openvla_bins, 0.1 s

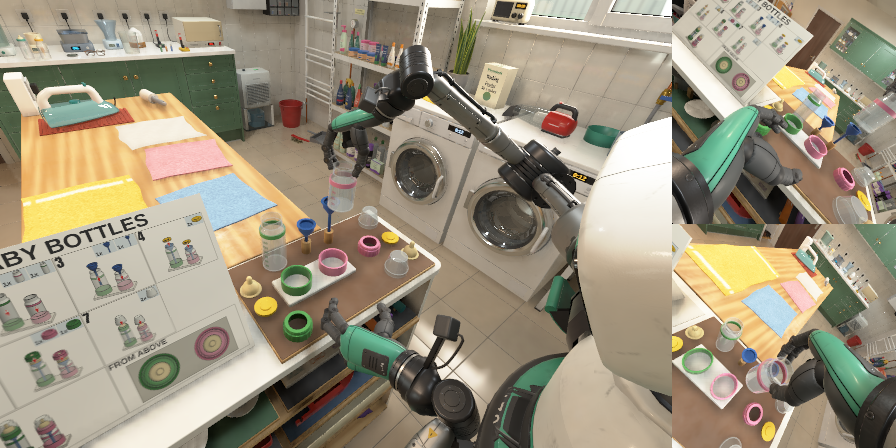R 17 -118 640, -7 78 62, -80 -42 44, 40, tips 15 19 124, 24 73 125, 6 73 125, -10 41 57, -22 41 51. L 39 152 565, -4 -31 95, 100 4 5, 70, tips 15 -4 125, 24 -89 126, 6 -90 126, -10 -40 66, -21 -39 60. Base. Camera 1420, 6 -79 -61

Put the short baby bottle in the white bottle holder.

125 145 128 128 128 128 66 128 128 128 128 128 128 128 128 128 128 128 128 128 128 128 128 128 128 128 128 128 187 128 128 128 128 128 128 128 128 128 128 128 128 128 128 128 128 128 128
